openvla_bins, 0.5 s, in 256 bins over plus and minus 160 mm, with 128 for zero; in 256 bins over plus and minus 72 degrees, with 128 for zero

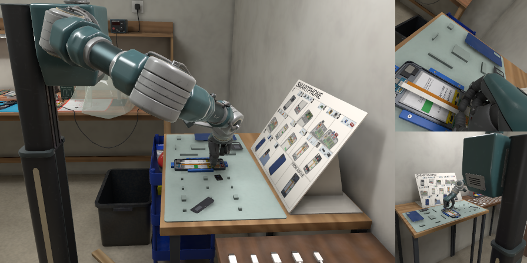R 49 106 1030, -8 93 35, 1 -35 94, 0, tips 18 37 106, 19 54 108, 6 44 67, -10 41 60, -21 40 55. Base. Camera 1306, 2 -94 -33

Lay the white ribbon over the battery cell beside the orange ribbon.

129 130 127 128 128 128 0 128 128 128 128 128 128 128 128 128 128 128 128 128 128 128 128 128 128
